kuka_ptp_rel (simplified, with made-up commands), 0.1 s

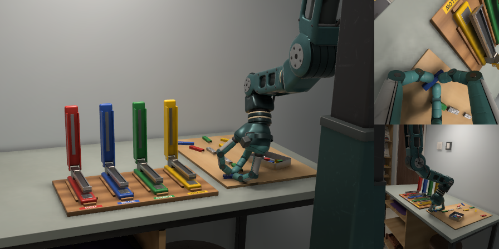R joints 4 1 72 9 -100 -26, 346 59 14, 22 39 -89, 93 19 31, 13, tips 0 -15 136, 11 6 136, -14 8 137. Torso joints 836. Base. Camera -759 659 473, 89 -38 -25, -39 -92 3

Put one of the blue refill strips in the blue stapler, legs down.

GRIP(11.0)
SET_index({index_x -1.2, index_y -0.7, index_z 0.0})
